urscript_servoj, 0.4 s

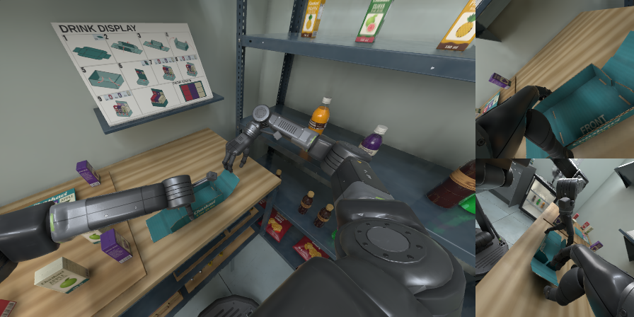R joints 62 59 -53 79 119 -86 -77, 459 -304 103, -1 17 -98, -5 98 18, 42, tips 15 18 124, 24 75 125, 6 75 126, -10 40 66, -21 39 59. L joints 87 5 -102 97 47 -84 103, 454 -75 38, 0 0 -100, -100 -6 0, 96, tips 15 18 119, 21 -111 122, 4 -110 123, -12 -117 116, -28 -107 100. Torso joints 310. Base. Head -34 40. Camera 78 -50 549, 62 -43 -66, -56 -83 2
servoj([1.0765, 1.0249, -0.9330, 1.3820, 2.0779, -1.5097, -1.3456]) # right
rq_move(145) # right
set_thumb([0.015, 0.018, 0.124]) # right
set_index([0.024, 0.075, 0.125]) # right
set_middle([0.006, 0.075, 0.126]) # right
set_ring([-0.010, 0.040, 0.066]) # right
set_little([-0.021, 0.039, 0.059]) # right
servoj([1.5214, 0.0859, -1.7855, 1.6936, 0.8230, -1.4701, 1.7909]) # left
rq_move(0) # left
set_thumb([0.015, 0.018, 0.119]) # left
set_index([0.021, -0.111, 0.122]) # left
set_middle([0.004, -0.110, 0.123]) # left
set_ring([-0.012, -0.117, 0.116]) # left
set_little([-0.028, -0.107, 0.100]) # left
set_torso([0.310])
set_base([0.000, 0.000, 0.0000])
set_head([-0.5905, 0.6924])

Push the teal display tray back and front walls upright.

servoj([1.0224, 1.0210, -0.9287, 1.1796, 2.1839, -1.5760, -1.5633]) # right
set_thumb([0.015, 0.018, 0.125]) # right
set_index([0.023, 0.075, 0.125]) # right
servoj([1.5212, 0.0871, -1.7854, 1.6935, 0.8241, -1.4692, 1.7896]) # left
set_index([0.021, -0.110, 0.122]) # left
set_little([-0.028, -0.106, 0.100]) # left
set_base([0.000, 0.000, 0.0005])
